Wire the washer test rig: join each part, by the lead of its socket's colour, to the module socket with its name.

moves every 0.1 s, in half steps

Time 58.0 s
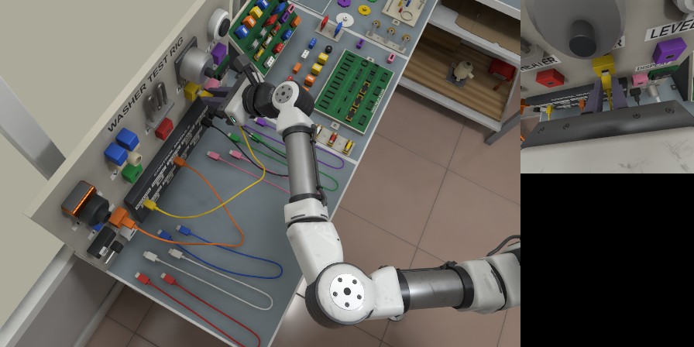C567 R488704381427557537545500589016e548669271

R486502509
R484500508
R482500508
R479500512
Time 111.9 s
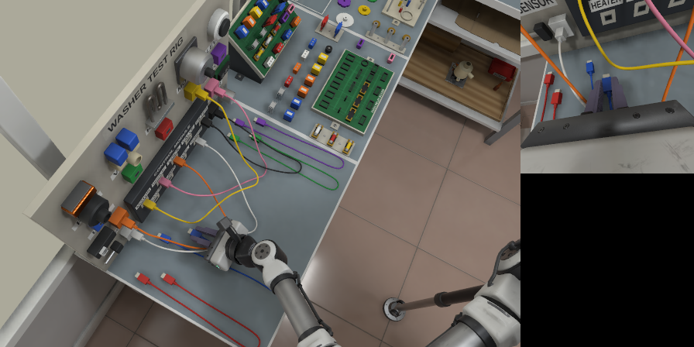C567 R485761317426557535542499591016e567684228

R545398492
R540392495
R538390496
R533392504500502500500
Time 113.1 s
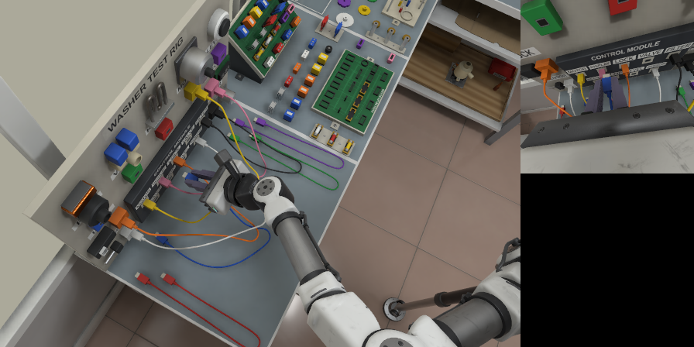C567 R480725341427558536544499590016e558653246

R471588533
R485608509
R488614503
R487600506
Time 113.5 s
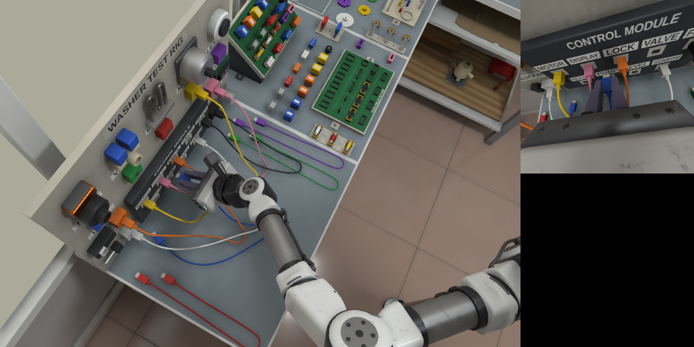C567 R475744346427558536544499590016e553670252

R482574508
R483544506498500501500
hold
R498504501
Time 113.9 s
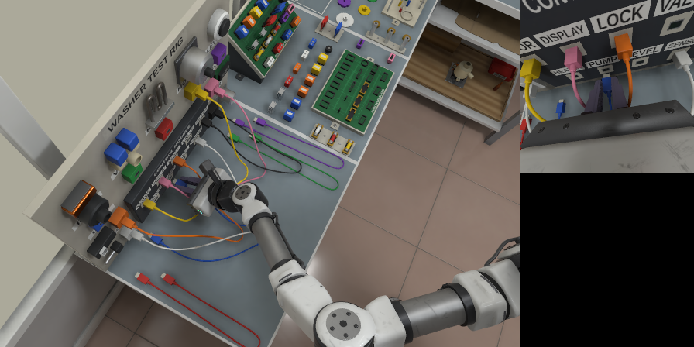C567 R472755347427557536544500590016e551679256

hold
hold
R493498503502502499500
R486496509
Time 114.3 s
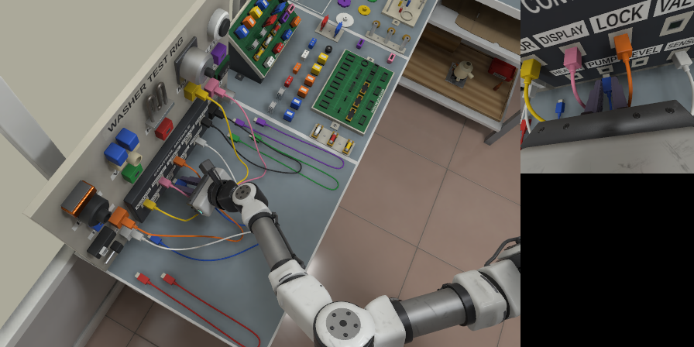C567 R471755348427557537544500590016e551679256

R485498509
R486500509
R486500504501500502500
R485498505
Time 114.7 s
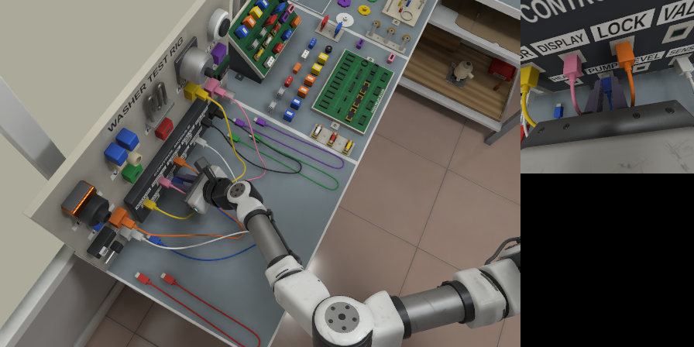C567 R469755349427558537545499589016e551679258

R482498508
R480498509
R480498509
hold
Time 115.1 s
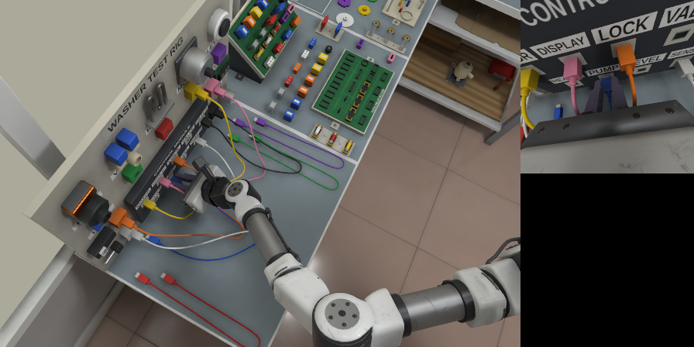C567 R468755349428558537545499589016e550678259

hold
hold
R495498503
R502498499
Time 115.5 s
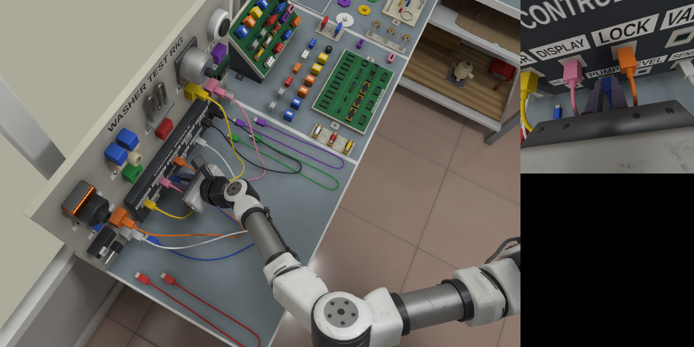C567 R467755350427558537545499589016e550679260

hold
R502498499
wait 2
R502498499500500500510
hold
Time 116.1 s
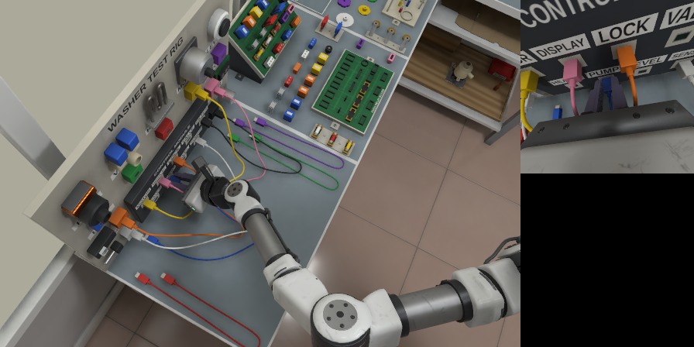C567 R467755350427557537545499589016e550679259

hold
hold
hold
hold
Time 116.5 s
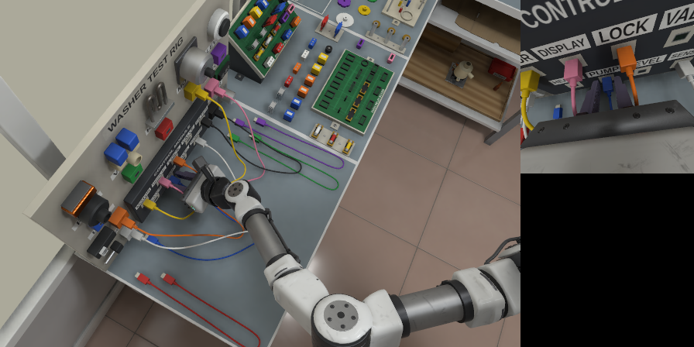C567 R468754350427557537545499589026e551679259

R516496492
R543488478
R557466471
R550436475
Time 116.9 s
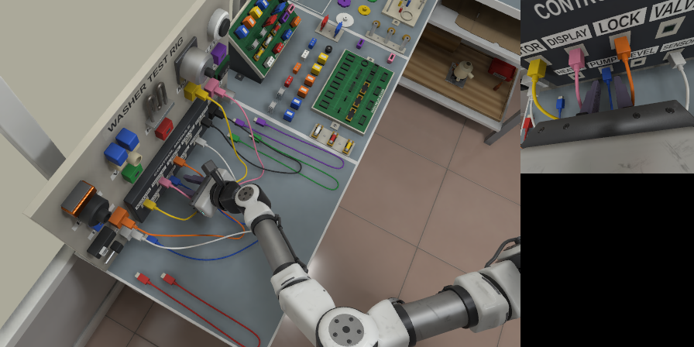C567 R475751346427557537545499589026e553677252

R534412484
R520398491
R514396487500500500504
R516402477
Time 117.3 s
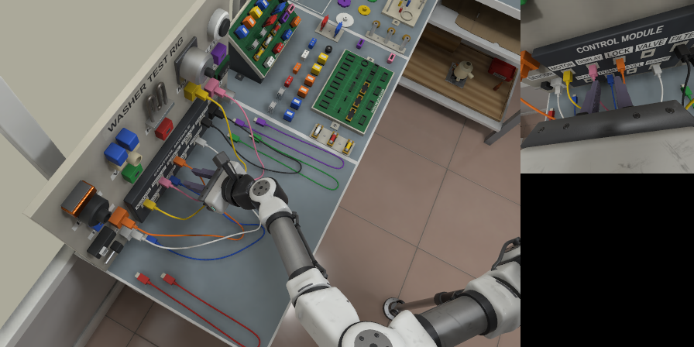C567 R480732343427557537545499589026e556660246

R524424456499496498500
R535460428499494498500
R541488408500492500500
R544500400500492500500
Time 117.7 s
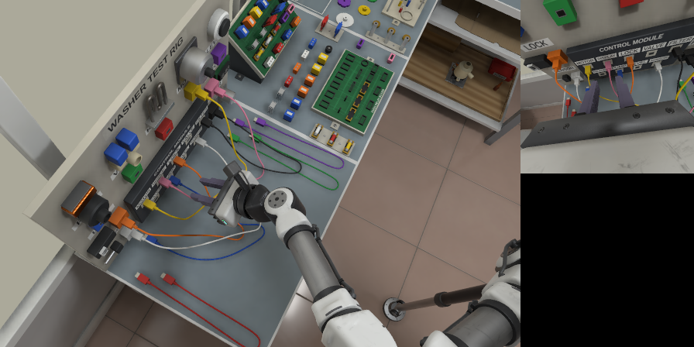C567 R487722329426557534542500591030e565649235

R544502400500492500500
R545500402500492500500
R540504402500492500500
R536510402500490500500
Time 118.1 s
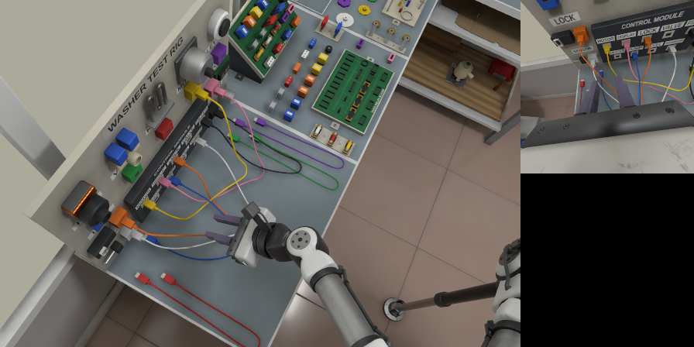C567 R496722308424557530536500593030e579647220

R524528405500490500500
R504548414500492500500
R490558432499492498500
R485550454
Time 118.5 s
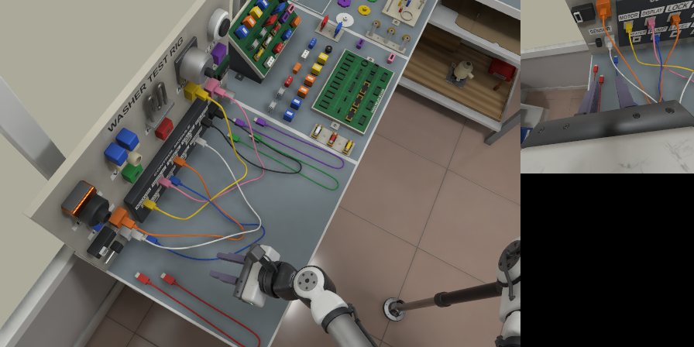C567 R498730291422557525530500595030e588653211

R490534474500496500500
R494516487
hold
hold
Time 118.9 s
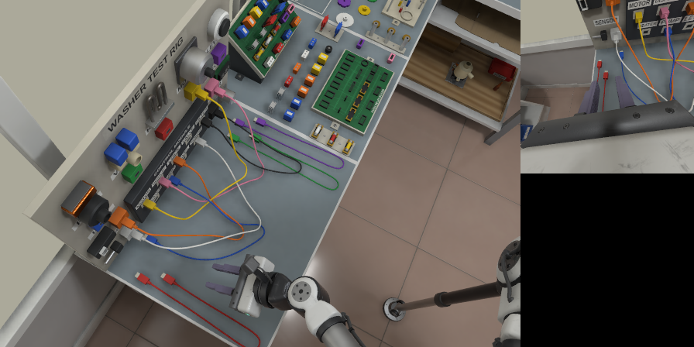C567 R496735287422557524529500596030e588657209

hold
hold
R478520504500502500500
R455540508500506500500
R439560511500508500500
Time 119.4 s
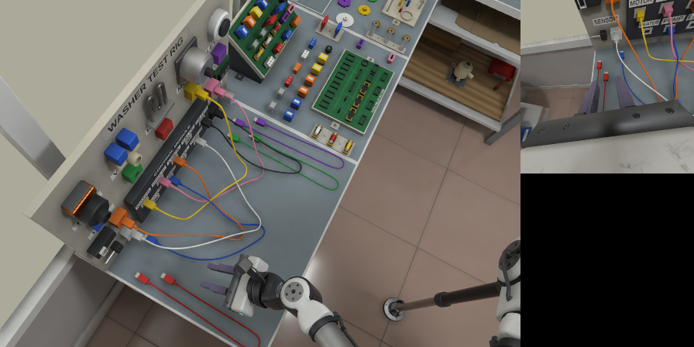C567 R492738288422557525530499595030e585661211

R435570508499506498500
R437576507
R441580506500502500500
R444582504e472586526
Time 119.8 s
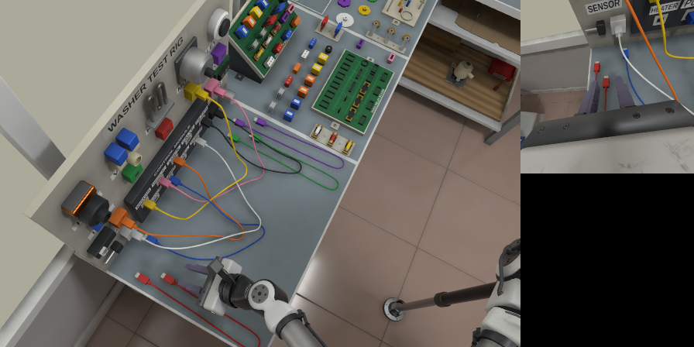C567 R478753290423558527533499594030e576673217

R448580502e474580530
R461566503
R472552502
R483536501
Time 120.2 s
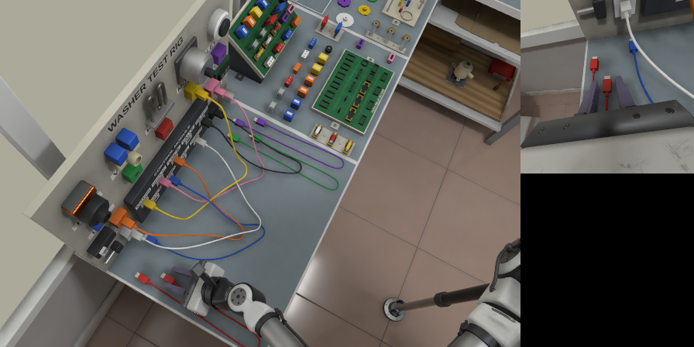C567 R470768290423558528533499594030e572687223

R489528501
hold
hold
R500500500
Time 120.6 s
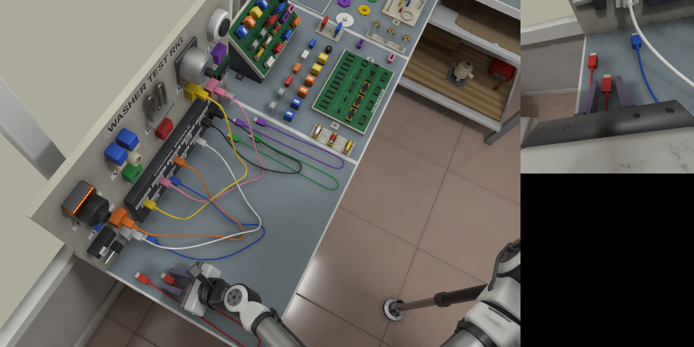C567 R468771290423558528533499594030e571690224

hold
R500500500500500500470
hold
hold
hold
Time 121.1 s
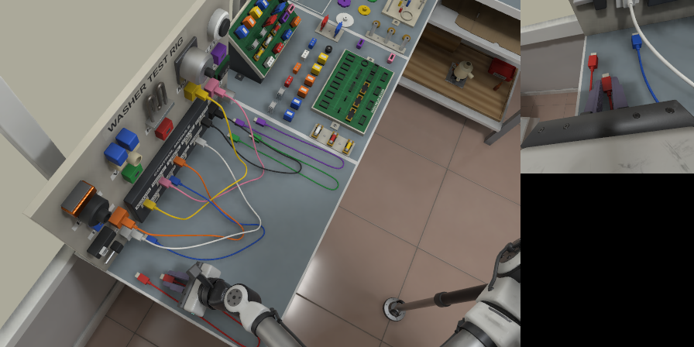C567 R468771290423558528533499594016e571690224

hold
hold
R503496501
R513470500
R524438500
